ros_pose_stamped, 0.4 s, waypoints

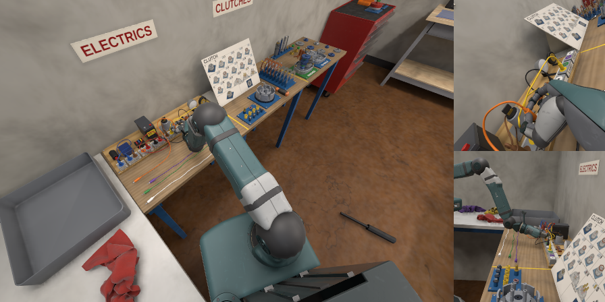R 757 230 918, 58 79 -22, 77 -61 -17, 0, tips 17 36 105, 21 56 108, 6 46 62. Base. Camera 10 151 1629, 56 -18 -81, -30 -95 0
pose: {position: {x: 0.7570, y: 0.2305, z: 0.9184}, orientation: {x: -0.726, y: -0.289, z: -0.529, w: 0.331}}
gripper: {position: 0.0000}
thumb: {thumb_x: 0.0167, thumb_y: 0.0361, thumb_z: 0.1053}
index: {index_x: 0.0205, index_y: 0.0562, index_z: 0.1082}
middle: {middle_x: 0.0062, middle_y: 0.0457, middle_z: 0.0625}
base: {forward: 0.0000, left: 0.0000, turn_left: 0.000}

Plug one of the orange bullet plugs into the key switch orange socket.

pose: {position: {x: 0.7558, y: 0.2288, z: 0.9095}, orientation: {x: -0.736, y: -0.301, z: -0.515, w: 0.319}}
thumb: {thumb_x: 0.0188, thumb_y: 0.0448, thumb_z: 0.1009}
index: {index_x: 0.0208, index_y: 0.0463, index_z: 0.1021}
middle: {middle_x: 0.0063, middle_y: 0.0454, middle_z: 0.0617}
